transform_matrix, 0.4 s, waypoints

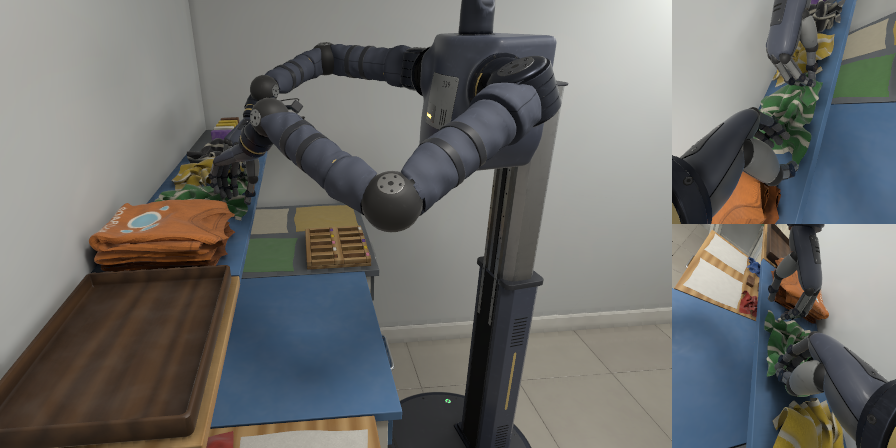R 552 -169 1201, 12 -2 -99, 55 83 5, 0, tips 17 48 121, 23 57 126, 4 54 125, -13 51 122, -27 52 109. L 577 -20 1202, 12 -4 -99, -57 81 -10, 35, tips 14 -21 124, 21 -72 126, 4 -71 126, -12 -72 122, -28 -74 109. Base. Camera 588 970 1556, -20 -89 -41, -97 23 -2
right matrix: -0.825 0.554 0.116 0.552 0.556 0.831 -0.016 -0.169 -0.105 0.052 -0.993 1.201; gripper: 0.000; thumb: 0.017 0.048 0.121; index: 0.023 0.057 0.126; middle: 0.004 0.054 0.125; ring: -0.013 0.051 0.122; little: -0.027 0.052 0.109
left matrix: -0.812 -0.573 0.115 0.577 -0.580 0.814 -0.042 -0.020 -0.070 -0.101 -0.992 1.202; gripper: 0.035; thumb: 0.014 -0.021 0.124; index: 0.021 -0.072 0.126; middle: 0.004 -0.071 0.126; ring: -0.012 -0.072 0.122; little: -0.028 -0.074 0.109
base: 0.000 0.000 0.000

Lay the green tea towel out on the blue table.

right matrix: -0.825 0.554 0.116 0.552 0.556 0.831 -0.015 -0.169 -0.105 0.052 -0.993 1.202; thumb: 0.019 0.069 0.109; index: 0.020 0.040 0.118; middle: 0.005 0.046 0.121
left matrix: -0.981 -0.174 0.081 0.580 -0.179 0.983 -0.052 -0.026 -0.071 -0.065 -0.995 1.197; gripper: 0.034; thumb: 0.015 -0.022 0.125; index: 0.021 -0.071 0.126
